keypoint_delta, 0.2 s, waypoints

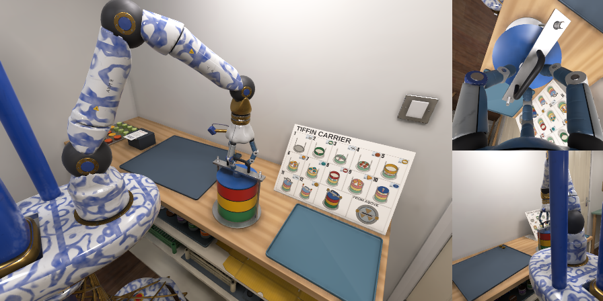R 42 422 661, -2 100 1, 56 0 83, 44, tips 0 -30 146, 26 15 146, -26 15 146. Base. Camera 648, 0 50 87, 100 0 0

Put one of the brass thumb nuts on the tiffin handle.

R500493500t500500500i500500500m500500500
